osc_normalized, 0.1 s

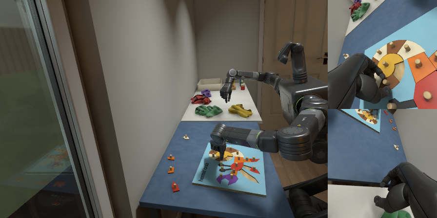R 419 -421 154, 0 0 -100, 46 89 0, 12, tips 15 28 124, 15 66 126, 6 43 74, -10 40 66, -22 40 59. L 465 223 36, 2 -5 -100, -12 99 -5, 9, tips 15 -29 124, 15 -64 125, 7 -43 65, -10 -42 58, -22 -41 53. Base. Camera 441 1206 639, 29 -91 -30, -96 -27 -11

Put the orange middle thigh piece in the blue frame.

[0.000, 0.000, 0.000, 0.000, 0.000, 0.000, 0.76, 0.000, 0.000, 0.000, 0.000, 0.000, 0.000, 0.000, 0.000, 0.000, 0.000, 0.000, 0.000, 0.000, 0.000, 0.000, 0.037, 0.001, 0.052, 0.001, 0.000, 0.036, 0.76, 0.000, -0.008, 0.000, 0.000, 0.000, 0.000, 0.000, -0.004, 0.009, 0.000, 0.002, 0.011, 0.001, 0.004, 0.006, 0.000, 0.000, 0.000]
